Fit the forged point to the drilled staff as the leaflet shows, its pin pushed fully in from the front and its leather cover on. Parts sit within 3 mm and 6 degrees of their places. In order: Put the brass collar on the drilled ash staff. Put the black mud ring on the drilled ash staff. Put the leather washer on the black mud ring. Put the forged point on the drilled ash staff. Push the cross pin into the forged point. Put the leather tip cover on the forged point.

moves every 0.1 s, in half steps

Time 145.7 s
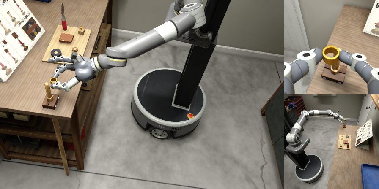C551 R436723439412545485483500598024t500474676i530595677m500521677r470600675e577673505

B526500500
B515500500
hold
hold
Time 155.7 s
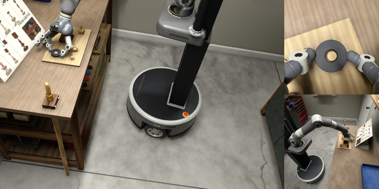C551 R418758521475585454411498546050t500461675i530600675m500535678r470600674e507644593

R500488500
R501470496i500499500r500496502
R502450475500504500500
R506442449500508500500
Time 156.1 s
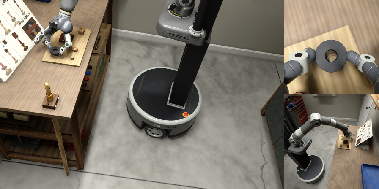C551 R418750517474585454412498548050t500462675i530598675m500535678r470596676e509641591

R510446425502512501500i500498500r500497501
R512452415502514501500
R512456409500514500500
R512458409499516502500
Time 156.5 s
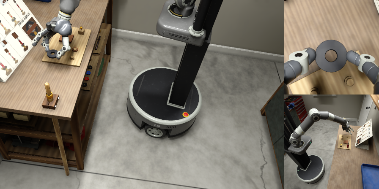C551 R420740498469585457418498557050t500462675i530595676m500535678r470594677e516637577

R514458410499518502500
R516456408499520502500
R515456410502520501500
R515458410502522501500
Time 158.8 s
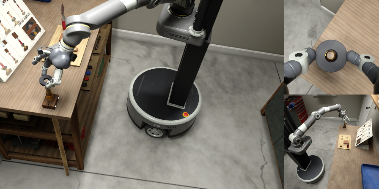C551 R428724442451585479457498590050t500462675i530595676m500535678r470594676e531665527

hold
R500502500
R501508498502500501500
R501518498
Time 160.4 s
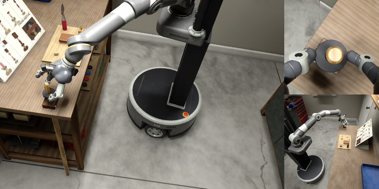C551 R428746441451585480457496590050t500462675i530595676m500535678r470594676e531671524

Rt500504501m500492499r500502499
Rt500491504i500508497m500506503r500509496
Rt500469506i500515492m500524505r500520489
Rt500453501i500521487m500546502r500521487
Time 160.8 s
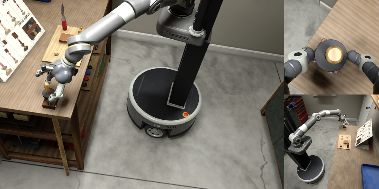C551 R428746441451585480457496590064t500454679i530602673m500541681r470602673e531671524

Rt500455497m500549497r500520486
Rt500469494i500515489m500534495r500514489
hold
Rt500493498i500507494r500505496
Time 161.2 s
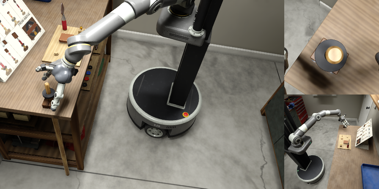C551 R428746441451585481458496590152t500411677i530621660m500588678r470622659e531671524

hold
R502492501t500506500m500493500
R501476503t500511500m500488500
R503452503m500488500
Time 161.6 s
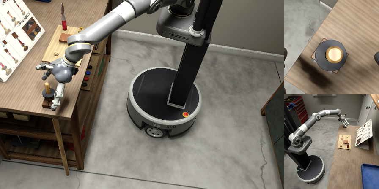C551 R428744442451585480457496590145t500414677i530624657m500583679r470625657e531670524

R505422504t500509499m500489500
R513408513500506500500t500507499m500489500
R520416534501518498500t500507499m500489499
R526440555501530498500t500507500m500489500
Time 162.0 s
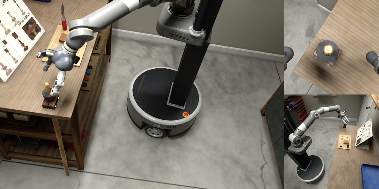C551 R431726445450585483463497593122t500424676i530624657m500569678r470625657e535660526

R528466575500536500500t500507500m500489500
R528488587502538501500t500508500m500488500
R524502592503538499500t500508500m500488500
R519514593503538499500t500509500m500488500
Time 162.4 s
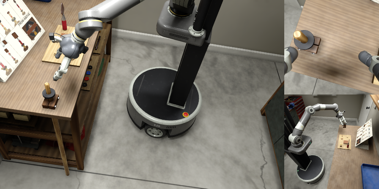C551 R436721460447585495486497599103t500430676i530624657m500557678r470625657e547646529

R515524594503538499500t500509500m500488495e527474507
R513530593503540499500t500509500m500488491
R509536592503540499500t500510500m500488485
R506540589503538499500t500510500m500488486
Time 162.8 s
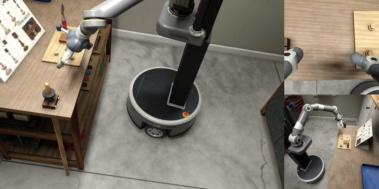C551 R440728483449585512518497598075t500441676i530624657m500540669r470625657e553641530

R504544588503538499500t500510500m500496493
R502546589503538499500t500510496m500497496
R500548587500538500500t500511490m500498499
R499548584500538500500t500512485
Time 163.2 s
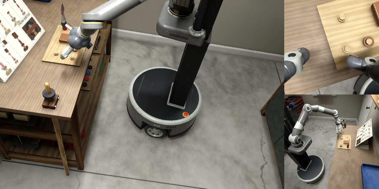C551 R440738503455585526545497589056t500453673i530624657m500533661r470625657e553643528

R498548586503538499500t500511485
R498546588503536499500t500508494i500500501m500497498r500499501
R498542586500536500500t500500503i500497503m500495498r500495505
R500534576500532500500t500497503i500500501m500501500r500500501
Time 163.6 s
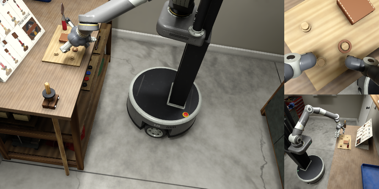C551 R440747520463585536566497575043t500464660i530625656m500531660r470625657e550647527

R500522555501522498500t500500497m500502501r500501499
R502512532501512498500t500503495
R502502513t500500498m500500499r500501499
Rt500501500i500497502m500496498r500500499
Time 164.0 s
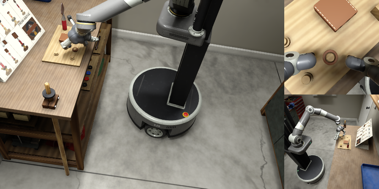C551 R441751530469586541576496565044t500464659i530625657m500531660r470622659e548648527

R500498500t500499500i500500499m500499500r500502498
Rt500501499i500499501m500498500r500502498
R499510502t500503498i500495504m500496499r500499501
R499532502500502500500t500501499i500501499m500502501r500504496
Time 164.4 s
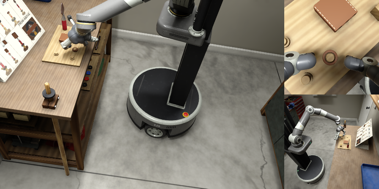C551 R441752530469586541576496565041t500464659i530623658m500529659r470620661e547649526

R500546500t500502499m500503501
R498544499
R500530500r500503497
R502514501r500503497
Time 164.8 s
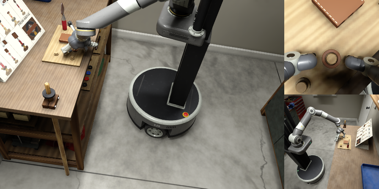C551 R441761531470586542577496564042t500466658i530624657m500531660r470619662e545654524

Rr500503497
Rr500503497
Rt500509500m500492500r500507494
Rt500502500m500499500r500507494
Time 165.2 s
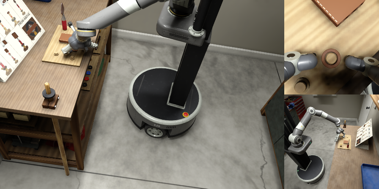C551 R441761530469586542577496564040t500467658i530624657m500530660r470618663e545654524

Rt500503499i500498502m500496498r500505496
Rt500503500i500501500m500495500r500503497
Rt500506500m500495500
Rt500503500
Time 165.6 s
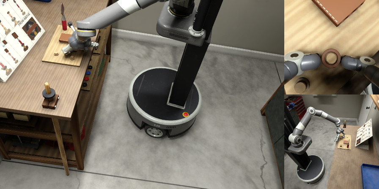C551 R441761530469586541577496564031t500471658i530625657m500525659r470623659e545653524

Rt500504500m500495500
Rt500503500
hold
Rt500499500m500499500
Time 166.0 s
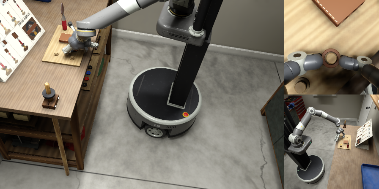C551 R441761530469586541577496564023t500475658i530625657m500521660r470621660e545653524

Rt500500498i500498502m500496498r500502498
Rt500501498i500494505m500495497r500498502
Ri500491508m500496498r500495504
Rt500504499i500491507m500495499r500494505
Ri500492506r500494504
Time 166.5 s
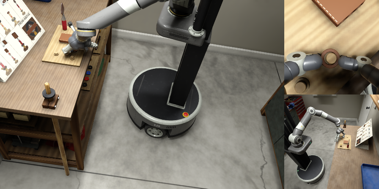C551 R441761530469586541577496564023t500474658i530616664m500520660r470616665e545653524

Ri500493505r500495504
Ri500492505m500495498
Ri500493505r500495503
Ri500494504r500498501
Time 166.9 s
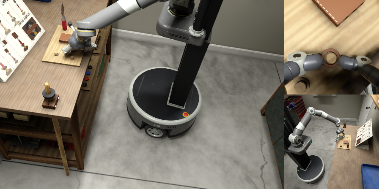C551 R441761530469586541577496564023t500474658i530608669m500521661r470612668e545653524

Ri500495503
Ri500498501
hold
Ri500498501m500494497
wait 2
R500486500
R501468496500498500500
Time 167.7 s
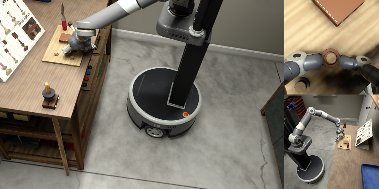C551 R441760530469586542577496564023t500474658i530603673m500520660r470605672e546653524

R499454472500486500500
R498450442500474500500
R496456418500468500500e516478510
R495464410500464500500
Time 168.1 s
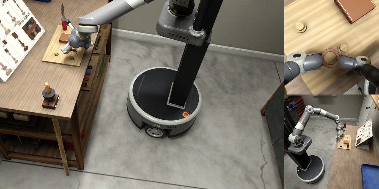C551 R440750519463586536565496576023t500474658i530603673m500520660r470605672e549648526

R491466406499462502500
R491466406499464502500
R491464408500464500500
R490462412500462500500
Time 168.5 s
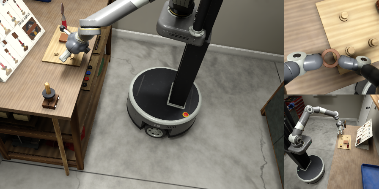C551 R438742498454585524541496591023t500474658i530603673m500520660r470605672e550647526

R489460414498462499500
R491458415498464499500
R488460418497464501500
R486462417497462501500
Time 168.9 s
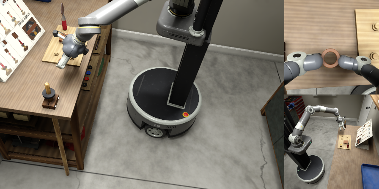C551 R435733479450586511514496599023t500474658i530602673m500520660r470605672e547648527

R486462417498462499500
R485466419500462500500
R483472418499462502500
R482478416497464501500
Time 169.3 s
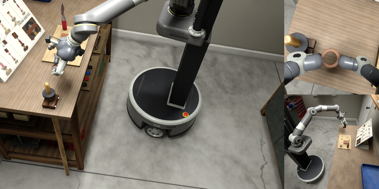C551 R432727462449586498488495599023t500474658i530602673m500520660r470605672e540653527

R479490419498464499500
R477504425498466499500
R481512443498474499500
R487512464497482501500
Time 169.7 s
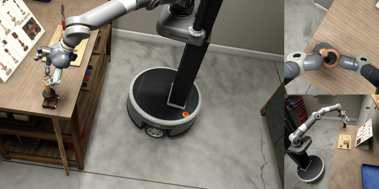C551 R427726444451586484462495592023t500474658i530602673m500520660r470605672e530668526

R494508481496490501500
hold
hold
R498500499500500500500
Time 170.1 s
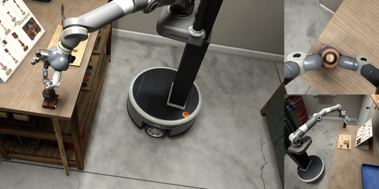C551 R427727441452586481458497591023t500474658i530602673m500520660r470605672e528671526

hold
R499500502
hold
hold
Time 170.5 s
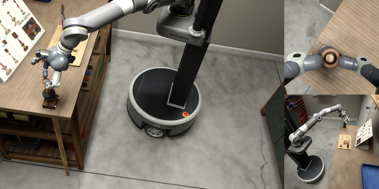C551 R427727441452586481458497591023t500474658i530602673m500520660r470605672e528671526

R501508498
R503516499499500502500
R502522501
R502526501
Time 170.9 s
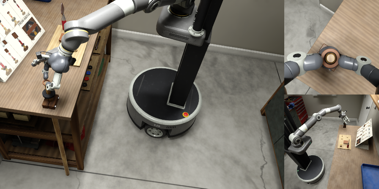C551 R427730441451585481458496591023t500474658i530602673m500520660r470605672e529670526

R499540502
R500552500
R500554500
R500548500
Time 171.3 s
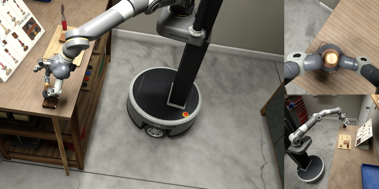C551 R427740441452585481458496591023t500474658i530602673m500520660r470605672e529672525

R500534500
R500522500
R500510500
hold
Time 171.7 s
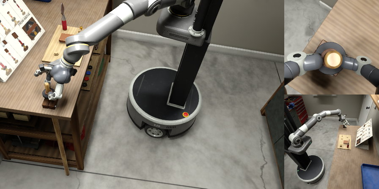C551 R427746441451585481458496591023t500474658i530602673m500520660r470605672e529673524

hold
Rt500503499i500499500
Rt500499504i500502498m500501504
Rt500477518i500511493m500525518r500513491
Rt500450521i500518488m500554520r500512492
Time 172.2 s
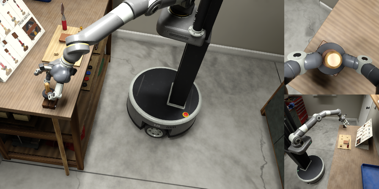C551 R427744441451585480458497591038t500469667i530608670m500530671r470609669e529673524

Rt500439516i500519487m500565513r500518486
Ri500513490m500548501r500511491
Rt500471496i500507494
Rt500486496i500503497m500508498r500504497
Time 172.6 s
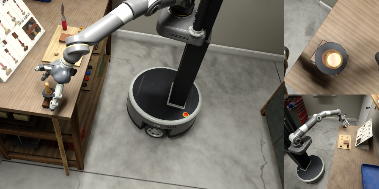C551 R427745441451585481458496591152t500412678i530623658m500588679r470623659e529674524

hold
R500500500t500501499m500496500
R501484503t500510499m500488500
R503464503t500510499
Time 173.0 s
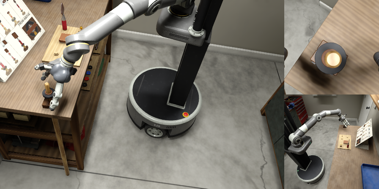C551 R427743441451585481458496591143t500415677i530625657m500581679r470624658e529673524

R506434502t500510499m500490499
R508414507t500508499m500490499
R514426526499502502500t500508500m500489500
R519450544497504503500t500507500m500488500
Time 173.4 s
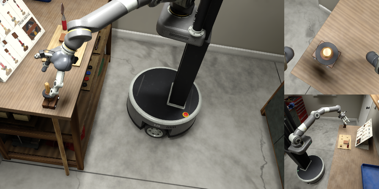C551 R429728445450584481459497591121t500425676i530625657m500569678r470624658e533662527

R521468556497504503500t500507500m500488500
R522482566498506506500t500507500m500488500
R525496576498506506500t500508500m500488500
R526502585498508506500t500508500m500488500
